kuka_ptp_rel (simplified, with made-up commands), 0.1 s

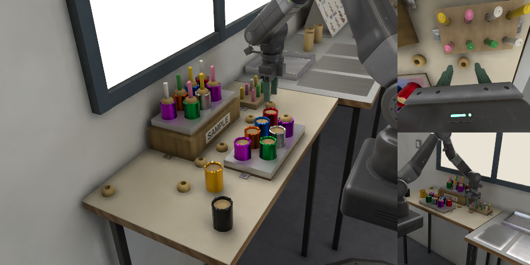R joints 23 47 85 0 47 -23, 507 -262 48, 0 0 -100, 0 -100 0, 53. Torso joints 424. Base. Camera 60 863 607, 48 -72 -50, -85 -52 -7

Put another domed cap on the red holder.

PTP_REL {A1 0.00, A2 0.39, A3 0.09, A4 0.00, A5 -0.47, A6 0.00}
